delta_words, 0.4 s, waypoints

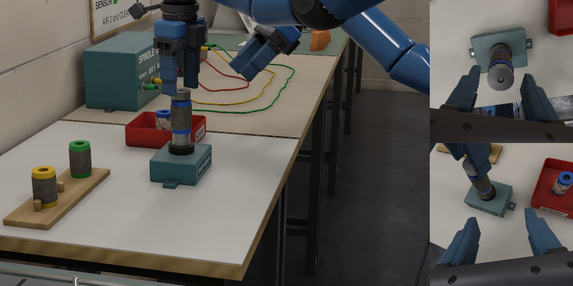R 55 300 1364, -68 71 -19, -26 0 97, 62. L -63 315 1290, -1 100 1, 56 -1 83, 56. Camera 490, 0 32 95, 100 0 0

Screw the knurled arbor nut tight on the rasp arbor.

R right 0 ccw 1 L right 4 up 29 near 4 tipaway 8 tipleft 8
